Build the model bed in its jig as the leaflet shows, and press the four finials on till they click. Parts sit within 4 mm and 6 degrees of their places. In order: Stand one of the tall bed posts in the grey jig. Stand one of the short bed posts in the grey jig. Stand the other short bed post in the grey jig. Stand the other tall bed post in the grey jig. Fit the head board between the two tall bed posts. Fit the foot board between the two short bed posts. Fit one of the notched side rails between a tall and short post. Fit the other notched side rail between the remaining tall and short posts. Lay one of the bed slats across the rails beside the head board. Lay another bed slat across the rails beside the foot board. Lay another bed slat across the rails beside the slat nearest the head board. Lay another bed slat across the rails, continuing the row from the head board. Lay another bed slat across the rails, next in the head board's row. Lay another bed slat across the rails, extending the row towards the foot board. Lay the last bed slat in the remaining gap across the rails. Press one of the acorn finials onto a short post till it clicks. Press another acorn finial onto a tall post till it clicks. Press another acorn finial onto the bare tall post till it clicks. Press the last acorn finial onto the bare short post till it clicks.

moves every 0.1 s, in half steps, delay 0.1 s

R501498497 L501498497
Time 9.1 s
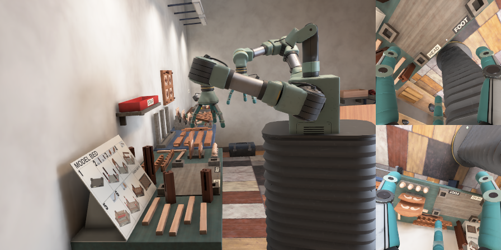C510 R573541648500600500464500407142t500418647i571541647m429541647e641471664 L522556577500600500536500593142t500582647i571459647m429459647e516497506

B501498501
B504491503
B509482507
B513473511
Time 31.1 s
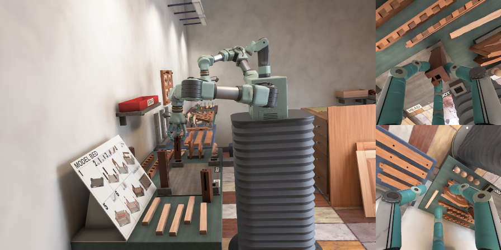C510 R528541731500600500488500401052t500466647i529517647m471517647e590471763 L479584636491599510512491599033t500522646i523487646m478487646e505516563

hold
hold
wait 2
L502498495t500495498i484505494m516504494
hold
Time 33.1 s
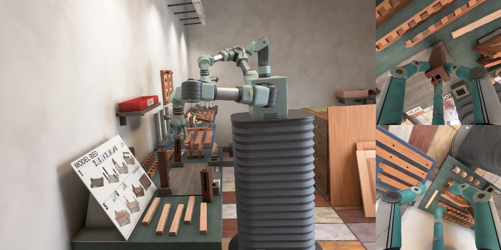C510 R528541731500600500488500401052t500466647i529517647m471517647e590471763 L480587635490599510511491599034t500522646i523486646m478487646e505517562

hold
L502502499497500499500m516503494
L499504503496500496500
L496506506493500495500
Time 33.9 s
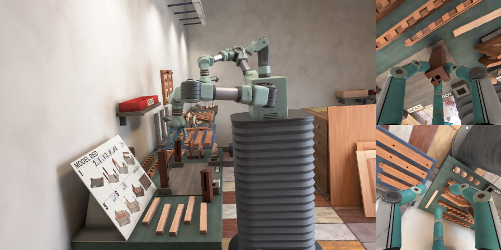C510 R528541731500600500488500401052t500466647i529517647m471517647e590471763 L479589636493600506511495599034t500522646i523486646m478487646e504517566

L495506507493500495500t500497499
L495506509494500496500
L496508506494500496500
L497508504
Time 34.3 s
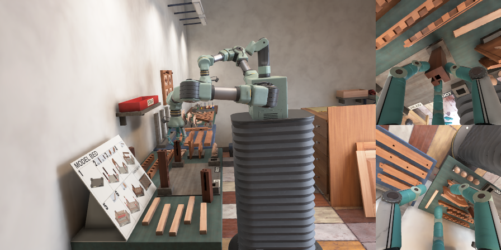C510 R528541731500600500488500401052t500466647i529517647m471517647e590471763 L478590637497600502511499599034t500522646i523486646m478487646e503517571

L498510501
L500510500499500498500
L502510499
L502508499i484504494
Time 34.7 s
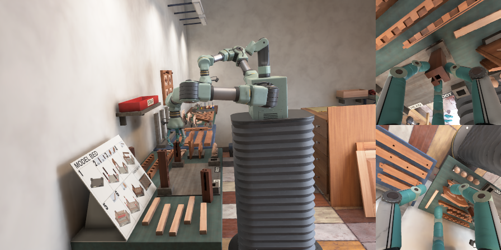C510 R528541731500600500488500401052t500466647i529517647m471517647e590471763 L478592638498600500511500599034t500523646i523486646m478487646e503518573

L502508499
hold
hold
L503498496
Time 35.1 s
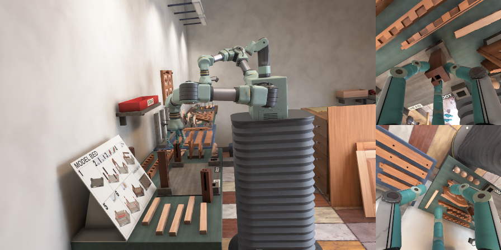C510 R528541731500600500488500401052t500466647i529517647m471517647e590471763 L478594638499600499511501599034t500522646i523486646m478487646e502520574

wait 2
Lt500498499i492502497m508502497
Lt500499500i499500500m501500500
Lt500502500i501499500m499499500
Lt500503500i502499500m498499500
Lt500504500i503498500m497498500
Lt500504500i503498500m497498500
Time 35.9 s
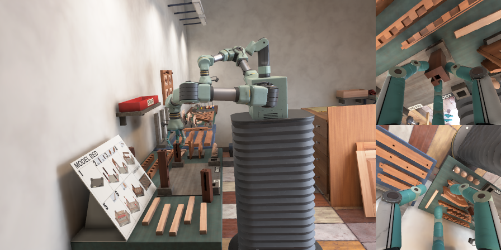C510 R528541731500600500488500401052t500466647i529517647m471517647e590471763 L478594638498600499511501599037t500524646i525485646m476486646e502520574

Lt500504500
L502494499t500504500i501500500
L502470499t500504500m499500500
L503444492500502500500t500505500i502499500m497499500
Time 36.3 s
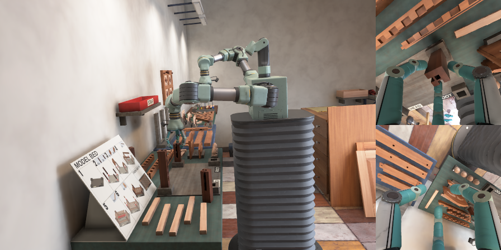C510 R528541731500600500488500401052t500466647i529517647m471517647e590471763 L478594638499600499511501599045t500529646i528484646m474484646e502520574

L511428468500504500500
L521432434500508500500
L533456395500510500500t500501501
L541480366502510499500
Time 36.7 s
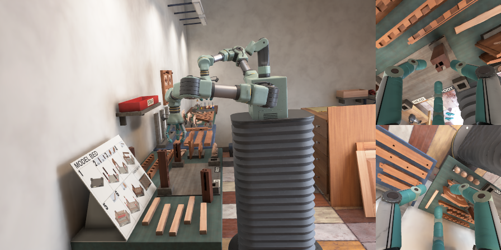C510 R528541731500600500488500401052t500466647i529517647m471517647e590471763 L479584634498600499513501599051t500534646i529483646m471483646e504513569

L545498351502510499500
L545502346500510500500
L545502348499510498500
L545502348499510498500
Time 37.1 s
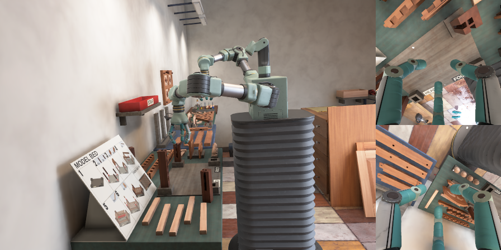C510 R528541731500600500488500401052t500466647i529517647m471517647e590471763 L486582609498600500519500598052t500534647i529483646m471483646e514511545

L546502350499510498500
L547504347499510498500
L545502348499510498500
L545502348499510498500
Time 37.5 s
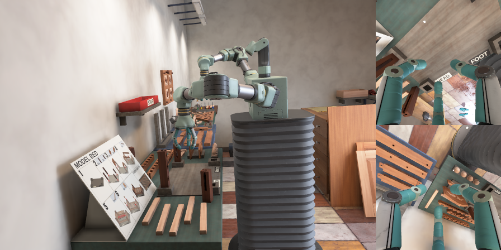C510 R528541731500600500488500401052t500466647i529517647m471517647e590471763 L494583583499600500525500597052t500534647i529483646m471483646e530513523

L546502350499510498500
L546504350497510499500
L546502350497510499500
L545502353498510501500
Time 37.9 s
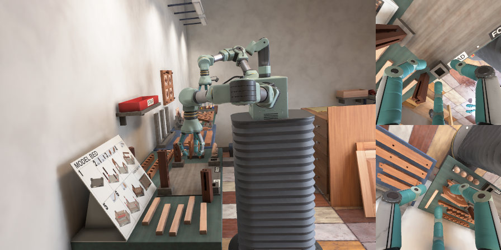C510 R528541731500600500488500401052t500466647i529517647m471517647e590471763 L501584555499600501531500595052t500534647i529483646m471483646e552519506

L543502361500510500500
L537504377499508498500
L529512405499506498500
L519518435497506499500
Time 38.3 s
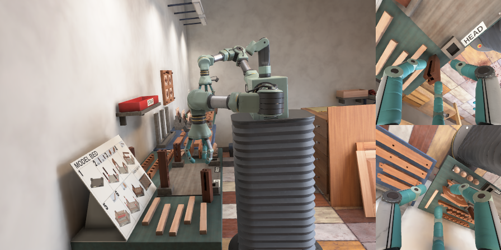C510 R528540731500600500488500401052t500466647i529517647m471517647e590471763 L509585530499600501537499593052t500534647i529483646m471483646e572529498

L510516466
hold
hold
hold
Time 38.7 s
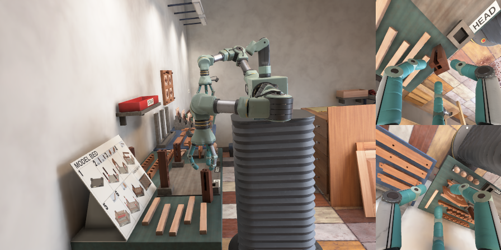C510 R528541731500600500488500401052t500466647i529517647m471517647e590471763 L511588522500600501539500592052t500534647i529483646m471483646e577533497

hold
hold
L502496504
hold
hold
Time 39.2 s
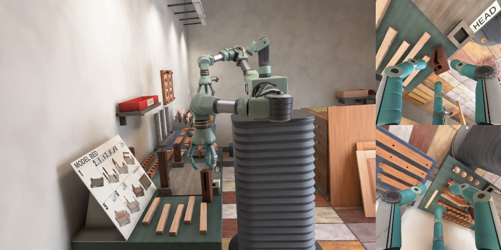C510 R528540731500600500488500401052t500466647i529517647m471517647e590471763 L511588522500600500539500592052t500534647i529483646m471483646e577533497

hold
L504508503
L504520503500498500500
L504530503
L503530501t500495500i497502500m503502500
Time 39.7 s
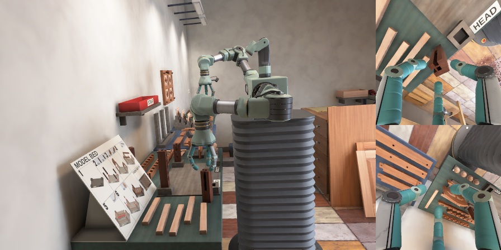C510 R528541731500600500488500401052t500466647i529517647m471517647e590471763 L511589522500600500539500592052t500534647i529483646m471483646e577533497

L503526501i496502500m504502500
L503520501t500494500i496502500
L503510501t500494500i496502500m504502500
Lt500495500i496502500m504502500
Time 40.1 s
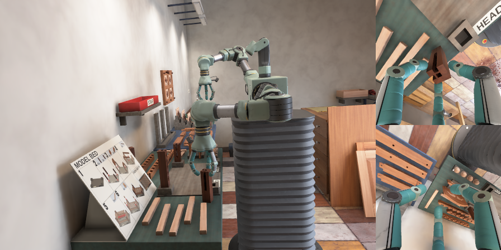C510 R528541731500600500488500401052t500466647i529517647m471517647e590471763 L511595522500600500538500592044t500529647i526484646m474485646e577533497

L503498501t500494500i496503500m504502500
Lt500494500i496503500m504502500
Lt500497499i497502499m503502499
Lt500495497i492504496m508505496
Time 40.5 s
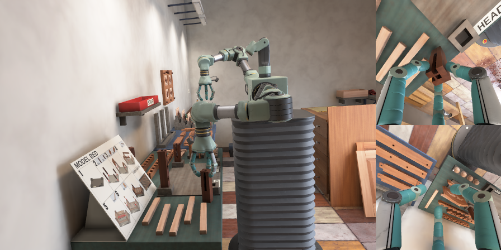C510 R528541731500600500488500401052t500466647i529517647m471517647e590471763 L511595522500600500538500592036t500523647i524486647m476486647e577533497

Lt500492496i486507494m513508494
L503492501t500491496i486507494m514507494
L502468504
L504440512497498499500i487506495
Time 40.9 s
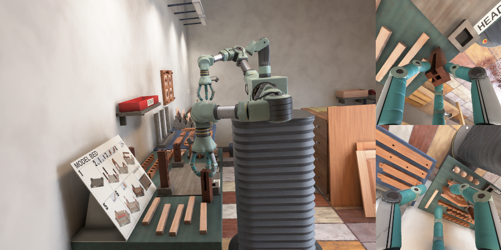C510 R528541731500600500488500401052t500466647i529517647m471517647e590471763 L511595522500600500538500592033t500522646i522488646m477488646e577533497

L505420538496494497500
L509416569496492497500i487505495
L515438607496490497500
L518464632496490497500
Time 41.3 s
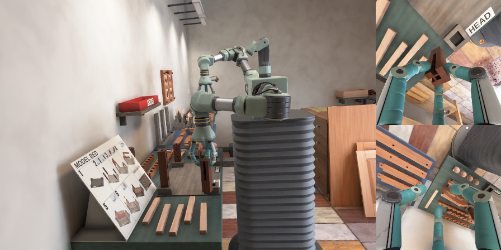C510 R528540730500600500488500401052t500466647i529517647m471517647e590471763 L512584527501600499536501593033t500522646i522488646m477488646e575531498

L521486646496490496500
L521494650496490496500m514505495e397442540
L521498650496490497500e386438554
L521498650496490497500e377444567
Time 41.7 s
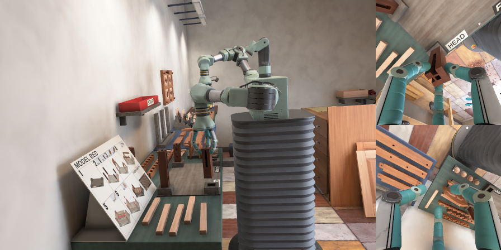C510 R528541731500600500488500401052t500466647i529517647m471517647e590471763 L515580551503600496530503595033t500522646i522487646m477488646e561523502

L521496650499490498500
L522498652499490498500
L522498652499490498500i486505495m515505494
L520498653498492496500
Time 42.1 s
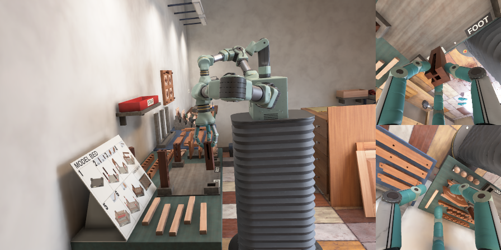C510 R528541731500600500488500401052t500466647i529517647m471517647e590471763 L518580578504600493524506597032t500521646i522487646m477487646e539514516

L520498653498492496500
L519498651496492497500
L521498650497490499500
L521498646497490499500
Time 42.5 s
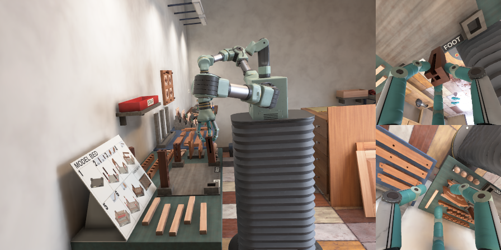C510 R528541731500600500488500401052t500466647i529517647m471517647e590471763 L521580604507599491520508598033t500521646i522487646m478487646e517511540

L520498635499490498500
L518500618499492498500t500493497i485504494
L513514585499494498500
L509528549500496500500
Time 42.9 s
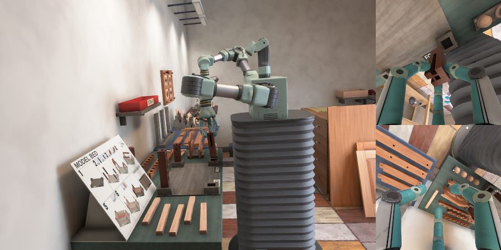C510 R528541731500600500488500401052t500466647i529517647m471517647e590471763 L525580629508599489514510599033t500521646i522487646m478487646e505512568

L505526520
L502514504
hold
hold
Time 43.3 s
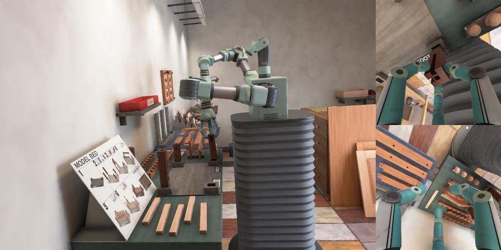C510 R528541731500600500488500401052t500466647i529517647m471517647e590471763 L526584636509599489512510599032t500521645i522486646m477487646e503515575

hold
hold
Lt500494498i485505494m516505494
L502498495
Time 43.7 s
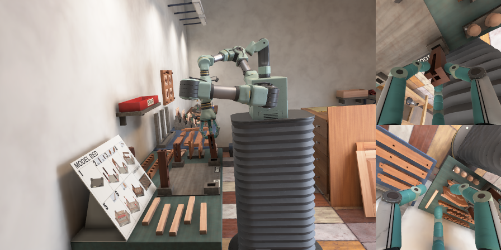C510 R528541731500600500488500401052t500466647i529517647m471517647e590471763 L525584636508599489512510599032t500521645i522486646m477487646e503515575

hold
L502498495
L503498496
hold
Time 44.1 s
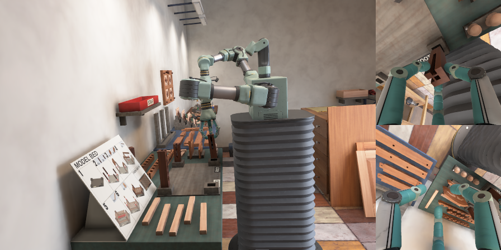C510 R528541731500600500488500401052t500466647i529517647m471517647e590471763 L525584635508599489512510599033t500521646i522486646m478487646e503515575

hold
L501500497
L501504497497500499500
L501508497
L502510499t500495498i484505493
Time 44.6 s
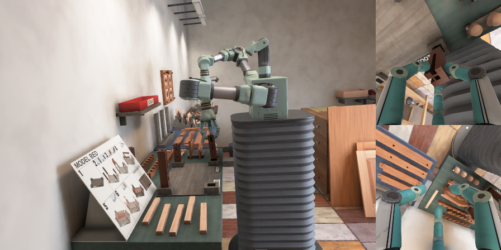C510 R528541731500600500488500401052t500466647i529517647m471517647e590471763 L525585635509599488512510599033t500521646i522486646m478487646e503516575

L502510499
L500508500
L499504503i485504494m516504494
L496500506
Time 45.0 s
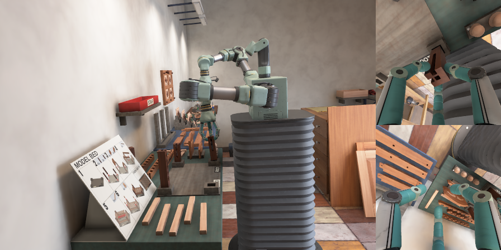C510 R528541731500600500488500401052t500466647i529517647m471517647e590471763 L525587636509599488512511599032t500521646i522487646m477487646e503517576

L495498507
L497500504t500496498
L502502499501500502500
L505504493504500504500
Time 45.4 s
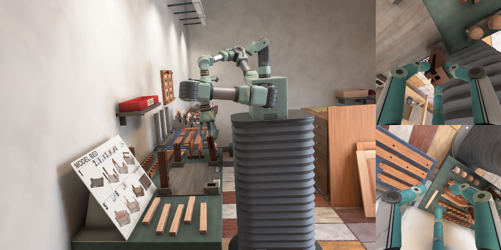C510 R528541731500600500488500401052t500466647i529517647m471517647e590471763 L524587637509599488512511599033t500521646i522486646m478486646e502517577

L508504489507500505500
L507504488508500507500
L510504488507500505500i484504494
L510506488507500505500t500496499
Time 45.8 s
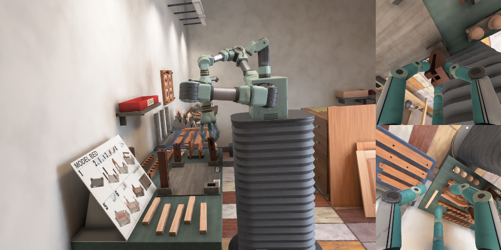C510 R528541731500600500488500401052t500466647i529517647m471517647e590471763 L525589636506599491512508599033t500521646i522487646m478487646e503518575

L510506488507500505500
L510506488507500505500
L508506489507500505500
L508508489507500505500
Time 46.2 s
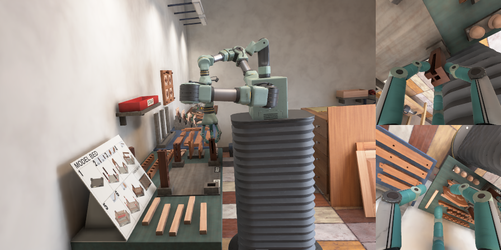C510 R528541731500600500488500401052t500466647i529517647m471517647e590471763 L526590634503600496512504599033t500521646i522486646m478487646e503520571

L509508491
L507510492504500503500
L504510496i484503494
L503510496
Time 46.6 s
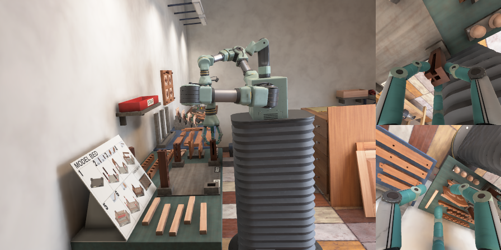C510 R528541731500600500488500401052t500466647i529517647m471517647e590471763 L527592633500600499512501599033t500521646i522486646m478487646e503521569

L501510497
L501508497
hold
Lt500497499
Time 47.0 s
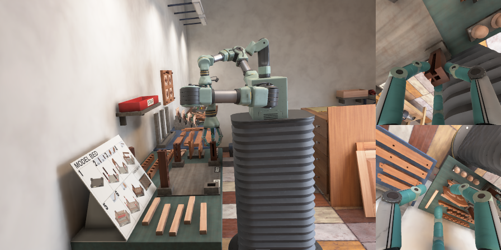C510 R528541731500600500488500401052t500466647i529517647m471517647e590471763 L527594633500600499512501599033t500521646i522486646m478487646e503523569

hold
L504500498m516504493
hold
Li488504495m513504495
Lt500499500i495501499m505501499
L501500497500502500500t500501500i501500500m499500500
Lt500502500i501499500m498499500
Lt500504500i502498500m497498500
Lt500505500i503498500m497498500
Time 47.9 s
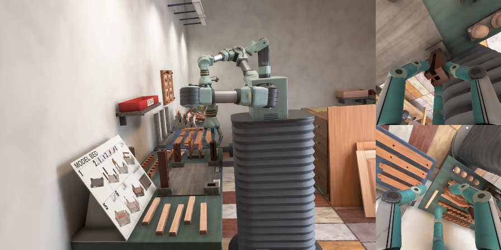C510 R528541731500600500488500401052t500466647i529517647m471517647e590471763 L527594633500600499513501599036t500522646i524486646m476486646e503523569

Lt500508500i505497500m496497500
Li503499500m497498500
L504494498m499500500
L504474498500498500500
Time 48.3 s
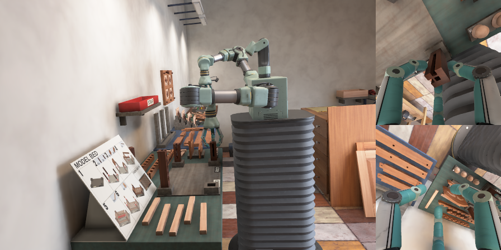C510 R528541731500600500488500401052t500466647i529517647m471517647e590471763 L527594633500600499513501599047t500530646i528483646m472484646e503523569

L501448497501494502500
L490428489501478506500t500497499i496502499m503502499
L477424476502462508500t500500501i499501500m501500500
L450436449504444512500t500497500i496503499m504502499
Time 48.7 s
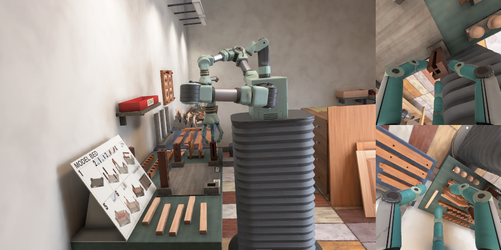C510 R528541731500600500488500401052t500466647i529517647m471517647e590471763 L527588633499600499508501600047t500531646i527484646m472484646e504519568

L423450424506434513500t500502501i501500501m499499501
L403464407507430514500
L393468401507428514500
L393470401510430515500
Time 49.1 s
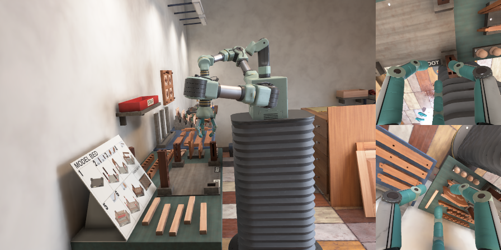C510 R528541731500600500488500401052t500466647i529517647m471517647e590471763 L515578622492600500472497596045t500531647i526485646m473485646e510513552

L393470401510430515500
L396470402512430514500
L393468401514428515500
L393468401516428514500
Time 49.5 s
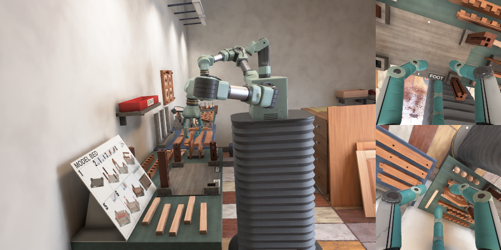C510 R528541731500600500488500401052t500466647i529517647m471517647e590471763 L495573604484599502434488575046t500531647i527485647m473484647e520514535

L392470404517430516500
L391474411518432514500
L389476419520432514500e511510486
L382480433522430514500
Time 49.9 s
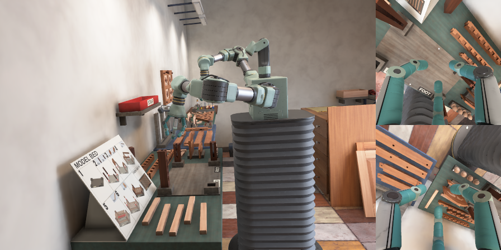C510 R528541731500600500488500401052t500466647i529517647m471517647e590471763 L475568587474597503411475538046t500532647i527485647m473484647e527516526

L379484448522430514500
L372492467524432513500
L369498484527434514500
L374502498527440514500
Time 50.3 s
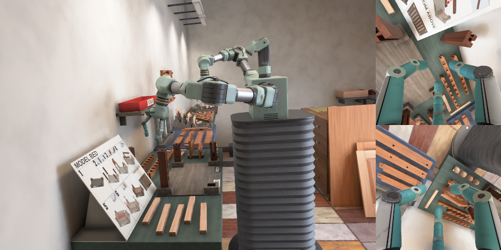C510 R528541731500600500488500401052t500466647i529517647m471517647e590471763 L453565577466594504406467494047t500532647i527485647m473484647e524518528

L385506507524446513500
L414514511521456510500
L445522511515466508500
L475520508510478506500
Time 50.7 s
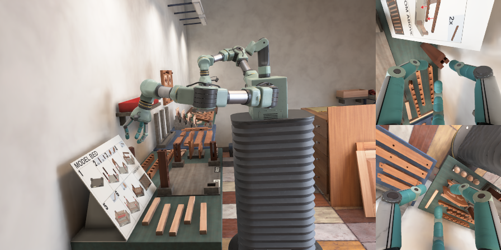C510 R527541731500600500488500401052t500466647i529517647m471517647e590471763 L432567577459591505417465457047t500532647i527485647m473484647e516523538

hold
hold
hold
hold
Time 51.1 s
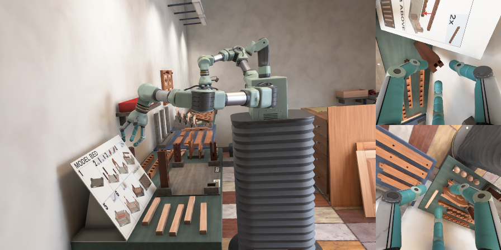C510 R528541731500600500488500401052t500466647i529517647m471517647e590471763 L428569578456590505422465448047t500532647i527485647m473484647e515525539

hold
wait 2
L504496503
hold
hold
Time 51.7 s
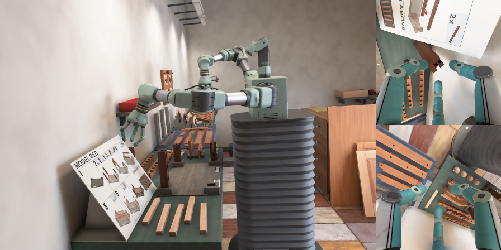C510 R528541731500600500488500401052t500466647i529517647m471517647e590471763 L428569578456590505422465448047t500532647i527485647m473484647e515525539

hold
L501512502500500491500
L496526502498500483500
L495536503497500477500
L492536502497500477500
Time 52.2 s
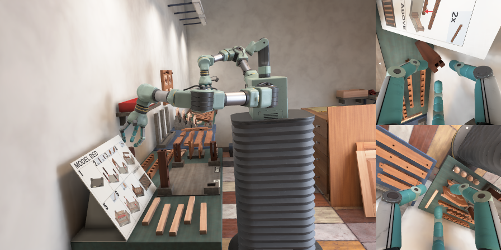C510 R528540731500600500488500401052t500466647i529517647m471517647e590471763 L428571578460592505421468448047t500532647i527485647m473484647e513525542

L494534501497500477500
L496532500497500479500
L498526501498500483500
L500520500498498487500t500495500i496502500m504502500
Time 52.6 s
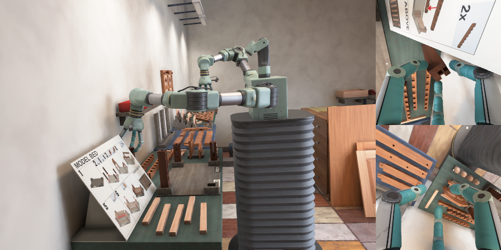C510 R527541731500600500488500401052t500466647i529517647m471517647e590471763 L427578579474596503417479449047t500532647i527485647m473484647e508526551

Li495503500m504503500
L502504499498500496500t500495500m504503500
Lt500495500i495503500m505503500
Lt500495500i500500499m501500500
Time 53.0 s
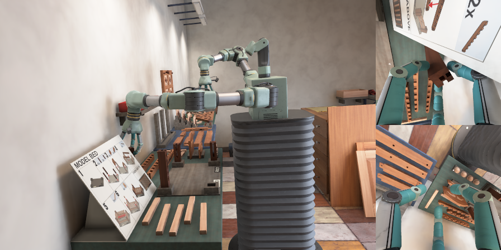C510 R528541731500600500488500401052t500466647i529517647m471517647e590471763 L426581579480598502416484448039t500527647i524487647m475486647e506526556

Lt500499499i497501499m502501499
Lt500496498i491504497m508504497
Lt500493496i486508494m513507494
L504492500t500490496i484509493m516508493
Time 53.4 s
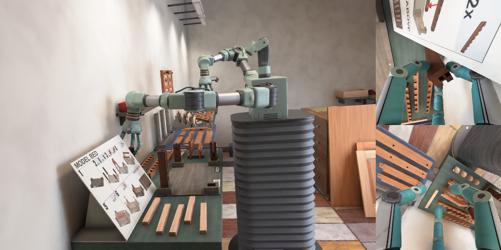C510 R528541731500600500488500401052t500466647i529517647m471517647e590471763 L426582579480598502416484449036t500525646i523487647m476487647e506526557

L511468499502506499500i485508493
L523442497504512498500m515506494
L556438492504518498500i484506493
L593450485503520496500
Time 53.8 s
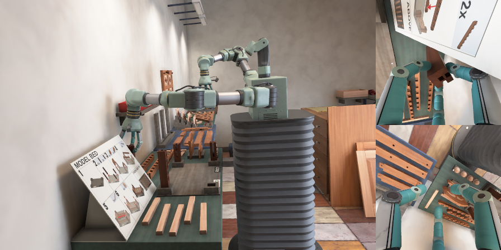C510 R527541731500600500488500401052t500466647i529517647m471517647e590471763 L427578579480598503414485451033t500523646i522489646m477488646e507524556

L625468478504524496500
L643478469504526496500
L651484459506528495500
L651486450506528495500
